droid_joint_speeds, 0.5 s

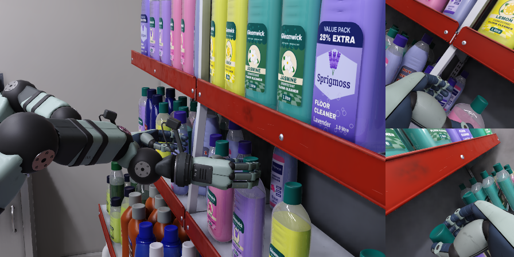R joints 138 0 46 81 68 32 93, 690 -110 226, 96 26 -9, 26 -96 3, 25, tips 13 16 104, 17 53 106, 3 54 105, -10 58 101. L joints 137 35 65 116 53 49 65, 602 103 218, 77 -63 -9, -64 -77 -4, 60, tips 13 -3 104, 18 -75 106, 3 -75 105, -11 -76 102. Torso joints 786. Camera 318 -917 513, 29 93 -24, 95 -30 1

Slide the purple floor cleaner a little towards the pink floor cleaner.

[-0.02, -0.01, 0.00, 0.02, 0.03, 0.03, 0.05, 0.87, 0.000, 0.000, 0.000, 0.000, 0.000, 0.000, 0.000, 0.000, 0.000, 0.000, 0.000, 0.000, 0.00, 0.00, 0.00, 0.00, 0.00, 0.00, 0.00, 0.26, 0.000, 0.000, 0.000, 0.000, 0.000, 0.000, 0.000, 0.000, 0.000, 0.000, 0.000, 0.000, 0.000]
